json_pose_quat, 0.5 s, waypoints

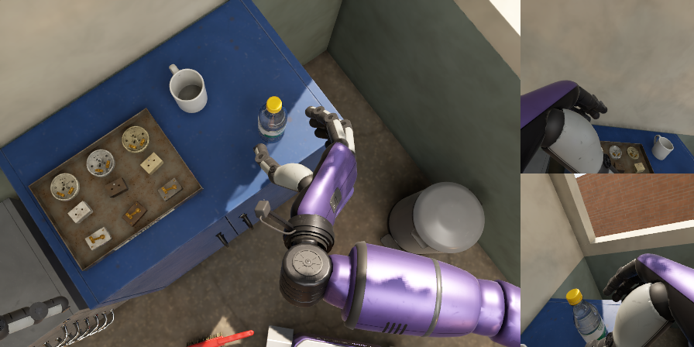R 849 339 1051, 56 53 -63, 68 -73 0, 109, tips 26 15 218, 37 149 219, 7 150 219, -22 150 213, -48 154 191. L 504 764 1219, 66 -45 -60, -58 -81 -3, 168, tips 26 18 216, 37 -182 218, 7 -183 219, -22 -184 213, -49 -181 180. Camera 573 361 2060, 18 2 -98, 16 -99 0
{"right": {"position": [0.849, 0.339, 1.051], "rotation": [0.158, -0.840, -0.333, -0.398], "gripper": 0.109, "thumb": [0.026, 0.015, 0.218], "index": [0.037, 0.149, 0.219], "middle": [0.007, 0.150, 0.219], "ring": [-0.022, 0.150, 0.213], "little": [-0.048, 0.154, 0.191]}, "left": {"position": [0.504, 0.764, 1.219], "rotation": [0.124, 0.850, -0.279, 0.429], "gripper": 0.168, "thumb": [0.026, 0.018, 0.216], "index": [0.037, -0.182, 0.218], "middle": [0.007, -0.183, 0.219], "ring": [-0.022, -0.184, 0.213], "little": [-0.049, -0.181, 0.180]}}

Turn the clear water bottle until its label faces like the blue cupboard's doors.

{"right": {"position": [0.796, 0.289, 1.099], "rotation": [0.158, -0.843, -0.334, -0.391], "thumb": [0.026, 0.014, 0.218]}, "left": {"rotation": [0.123, 0.851, -0.278, 0.429]}}
